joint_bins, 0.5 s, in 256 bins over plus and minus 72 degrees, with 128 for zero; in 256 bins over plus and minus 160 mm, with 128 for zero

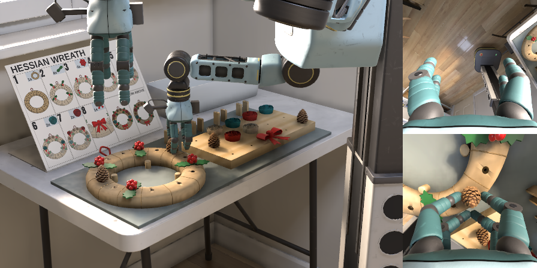R joints -17 9 12 108 12 -93 75, 324 -337 61, 1 -1 -100, 13 -99 1, 29, tips 19 -21 130, 19 25 131, -19 8 127, -19 -5 126. L joints 120 69 -106 110 104 -98 131, 428 306 442, 0 0 -100, 0 -100 0, 112, tips 19 66 131, 19 -66 131, -19 -66 131, -19 66 131. Torso joints 809. Base. Camera 342 1297 754, -4 -93 -37, -100 5 -1

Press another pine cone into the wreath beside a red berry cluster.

125 130 130 139 131 119 124 79 128 124 129 128 129 128 128 139 131 128 115 131 128 128 128 128 128 128 128 255 128 128 128 128 128 128 128 128 128 128 128 128 128 128 128 128
